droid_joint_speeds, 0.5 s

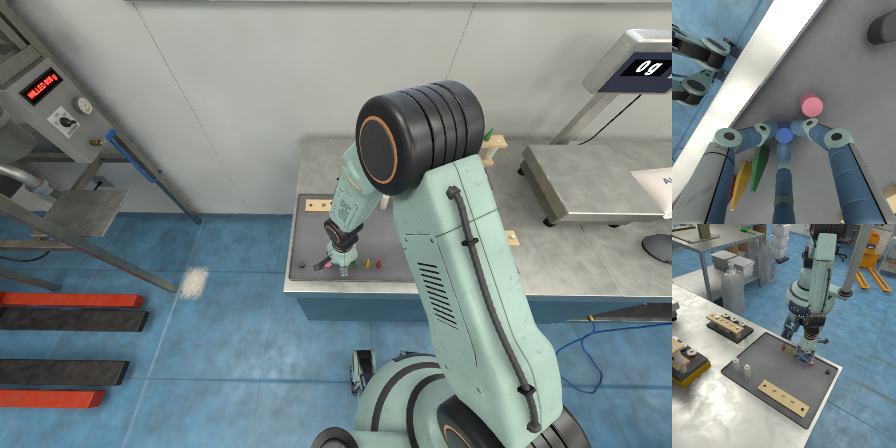R joints -28 43 119 -16 12 33, 343 205 26, 0 0 -100, 98 19 0, 19, tips 0 -17 147, 15 9 148, -16 9 147. Torso joints 286. Base. Camera 40 212 782, 52 2 -85, 3 -100 0

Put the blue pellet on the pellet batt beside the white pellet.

[0.07, -0.33, 0.12, 0.20, 0.20, -0.28, 0.99, 0.000, 0.015, -0.006, -0.016, -0.009, -0.008, 0.017, -0.009, -0.007, 0.000, 0.000, 0.000, 0.000]
